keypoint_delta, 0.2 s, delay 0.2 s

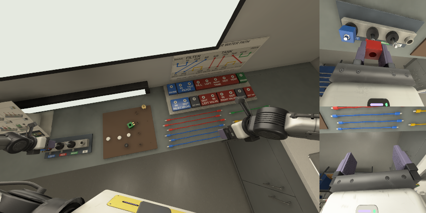R 307 506 93, -4 100 8, 94 1 33, 94. L -621 703 43, 0 100 0, 99 0 14, 33. Base. Head 12 69. Camera 838, 0 93 36, 100 0 0

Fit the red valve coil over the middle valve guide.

R500500500 L500503500466500495532500504 B500500500
